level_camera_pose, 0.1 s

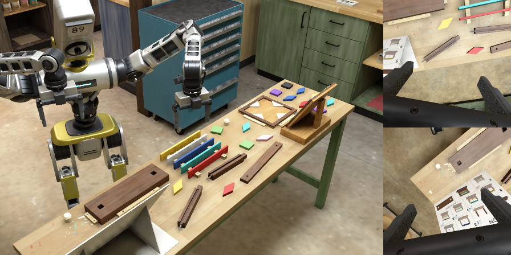R -414 755 1155, 0 100 0, 92 0 39, 110. L 7 841 1272, 0 100 0, 92 0 39, 110. Base. Camera 1225, 0 56 83, 100 -1 0
R396689539500600500592500539110 L502710568500600500592500539110 B500500500

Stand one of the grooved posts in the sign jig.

L505710570502600500591498541110
